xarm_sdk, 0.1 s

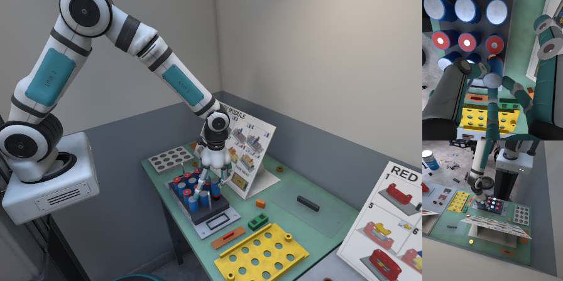R 521 -121 114, -8 9 -99, 66 -74 -12, 27, tips 0 -19 146, 89 -29 145, 13 18 146, -13 18 147, -99 -33 140. Base. Camera 234 -721 656, 38 78 -49, 87 -48 -10
arm.set_servo_cartesian([520.6, -121.4, 114.3, -173.1, -0.2, 41.6])
arm.set_gripper_position(144)
arm.move_thumb(0.0, -19.4, 146.1)
arm.move_index(89.4, -29.0, 144.7)
arm.move_middle(12.8, 18.0, 145.6)
arm.move_ring(-13.1, 18.5, 146.6)
arm.move_little(-99.5, -32.6, 140.3)
base.move(0.0, 0.0, 0.0)

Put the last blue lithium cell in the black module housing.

arm.set_servo_cartesian([520.3, -121.7, 111.5, -173.0, -0.2, 42.1])
arm.set_gripper_position(65)
arm.move_thumb(0.0, -3.0, 136.4)
arm.move_index(89.1, -28.9, 144.9)
arm.move_middle(4.1, 6.0, 137.8)
arm.move_ring(-4.0, 3.5, 137.5)
arm.move_little(-99.2, -32.2, 140.9)
